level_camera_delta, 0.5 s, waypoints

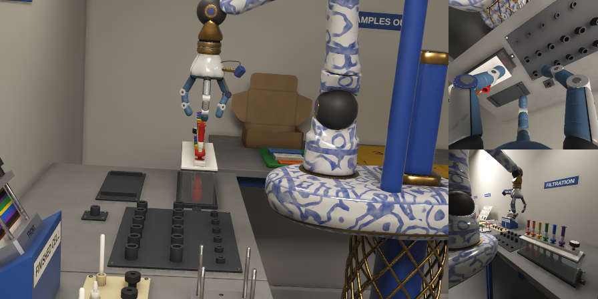R -33 238 1532, 0 100 1, -84 0 -54, 69, tips 0 -43 146, 37 21 146, -37 21 146. Base. Camera 512, 2 21 98, 100 -7 0

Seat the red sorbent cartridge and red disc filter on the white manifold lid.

done
